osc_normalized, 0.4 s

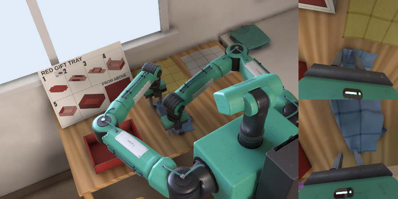R 438 57 787, 8 -1 -100, -13 -99 0, 36. L 647 31 786, -1 0 -100, -11 -99 0, 36. Base. Camera -402 554 2040, 63 -29 -72, -51 -86 -9

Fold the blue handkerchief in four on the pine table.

[0.002, 0.003, 0.151, 0.011, 0.062, 0.009, 0.34, 0.001, 0.025, 0.149, 0.000, 0.000, 0.000, 0.34, 0.000, 0.000, 0.000]
